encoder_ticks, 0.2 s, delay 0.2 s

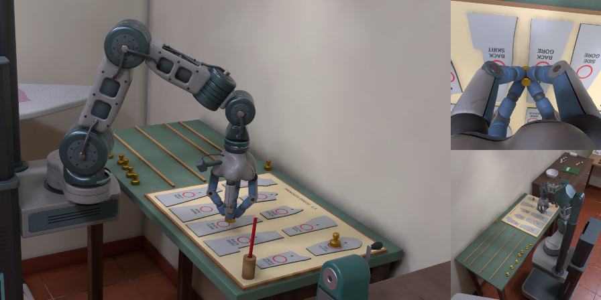R joints 98 -67 13 112 -1 56 -79, 335 -340 58, 0 1 -100, 66 75 1, 11, tips 0 -15 157, 15 0 157, 0 15 157, -15 0 157. Torso joints 501. Base. Camera -473 -1566 770, 50 79 -35, 86 -51 7
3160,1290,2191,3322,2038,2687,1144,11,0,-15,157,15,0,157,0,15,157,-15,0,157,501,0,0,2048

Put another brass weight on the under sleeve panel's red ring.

3135,1435,2344,3098,2040,2753,1065,0,0,-6,153,2,0,150,0,2,150,-2,0,150,500,0,0,2048
